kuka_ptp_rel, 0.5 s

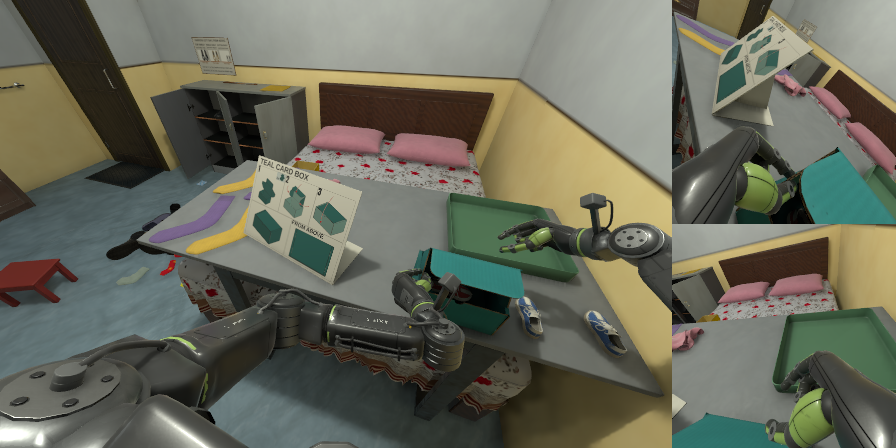R joints 68 38 -60 60 95 -50 28, 671 -197 193, -4 72 -70, 99 -5 -11, 25, tips 15 19 125, 15 75 126, 6 43 74, -10 40 66, -21 39 60. L joints 46 4 -78 93 -22 -105 170, 538 -18 129, 87 -28 -40, -25 -96 13, 0, tips 16 -38 124, 20 -52 126, 7 -45 63, -10 -43 56, -22 -42 51. Torso joints 447. Base. Camera 102 31 625, 70 30 -65, 39 -92 0

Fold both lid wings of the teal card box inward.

R: PTP_REL {A1 3.63, A2 -13.51, A3 -0.30, A4 -15.19, A5 2.63, A6 -11.60, A7 -16.95}
R: GRIP(25.3)
L: PTP_REL {A1 0.02, A2 -0.18, A3 -0.07, A4 -0.10, A5 -0.06, A6 -0.12, A7 -0.02}
L: GRIP(0.1)
L: SET_thumb({thumb_x 1.3, thumb_y -0.3, thumb_z 0.1})
